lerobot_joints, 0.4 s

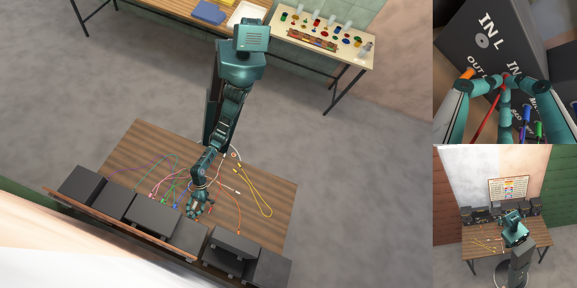R joints 32 8 93 42 -65 27, 578 -219 105, 83 -42 -36, -23 -86 46, 6, tips 0 -13 151, 7 4 150, -11 6 152. Torso joints 687. Base. Camera 807 -231 1374, -46 12 -88, 6 99 11
{"j1.pos": 32.1, "j2.pos": 7.6, "j3.pos": 93.0, "j4.pos": 42.4, "j5.pos": -64.7, "j6.pos": 27.3, "grip.pos": 4, "thumb_x.pos": 0.0, "thumb_y.pos": -12.7, "thumb_z.pos": 151.0, "index_x.pos": 7.3, "index_y.pos": 4.2, "index_z.pos": 149.6, "middle_x.pos": -10.9, "middle_y.pos": 6.3, "middle_z.pos": 151.6, "t1.pos": 686.5, "forward.pos": 0.0, "left.pos": 0.0, "turn_left.pos": 0.0}

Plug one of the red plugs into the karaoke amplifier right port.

{"j1.pos": 32.4, "j2.pos": 6.3, "j3.pos": 96.5, "j4.pos": 42.0, "j5.pos": -66.4, "j6.pos": 28.4, "grip.pos": 8, "thumb_x.pos": 0.0, "thumb_y.pos": -15.9, "thumb_z.pos": 150.4, "index_x.pos": 10.0, "index_y.pos": 5.6, "index_z.pos": 149.2, "middle_x.pos": -13.3, "middle_y.pos": 8.1, "middle_z.pos": 151.2, "t1.pos": 686.7, "forward.pos": 0.1, "left.pos": 0.0, "turn_left.pos": 0.0}
